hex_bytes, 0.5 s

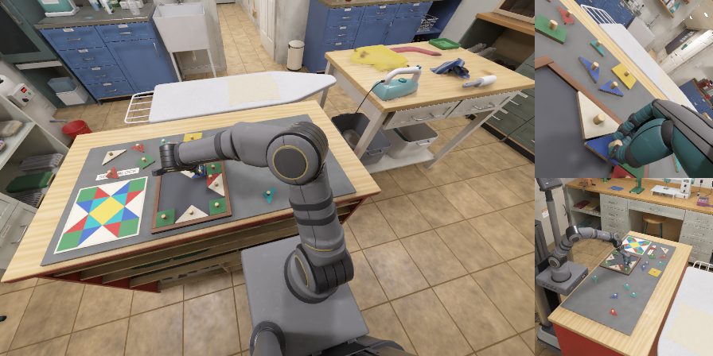R -250 521 406, 1 100 0, -11 0 99, 7, tips 13 28 105, 18 47 106, 4 48 105. Base. Head -14 54. Camera 574, 0 81 58, 100 0 0

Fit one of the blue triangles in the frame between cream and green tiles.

7E8874841800800800F237F67DA80C80581F80F800800800800800800800800
